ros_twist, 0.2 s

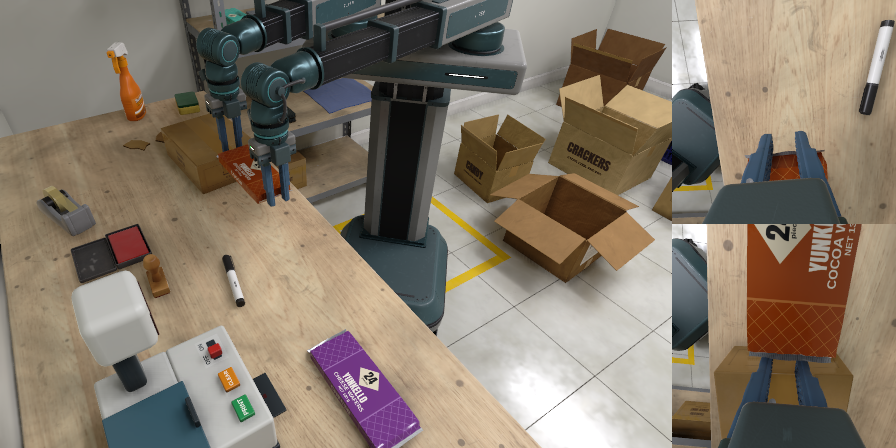R 506 -371 118, -2 -3 -100, 73 -69 0, 22. L 667 -205 118, 3 3 -100, 74 -68 0, 22. Camera 1375 73 692, -74 -16 -65, -22 98 1

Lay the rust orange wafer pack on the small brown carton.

right_twist: {linear: {x: -0.112, y: -0.189, z: 0.000}, angular: {x: 0.00, y: -0.02, z: 0.05}}
right_gripper: {position: 0.022}
left_twist: {linear: {x: -0.120, y: -0.185, z: 0.000}, angular: {x: 0.02, y: -0.03, z: 0.07}}
left_gripper: {position: 0.022}
